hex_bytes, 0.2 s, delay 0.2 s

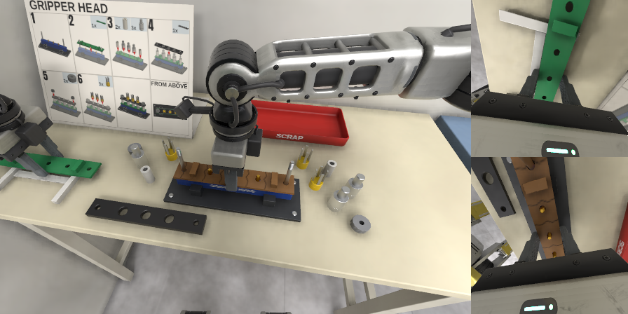R -3 339 248, 0 100 0, 16 0 99, 41. L -432 381 312, 0 100 0, 16 0 99, 41. Base. Head 1 49. Camera 1250, 0 76 65, 100 0 0

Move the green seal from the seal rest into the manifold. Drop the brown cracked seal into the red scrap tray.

804803682800800800FCE8018016FC800800800B73800800800800800
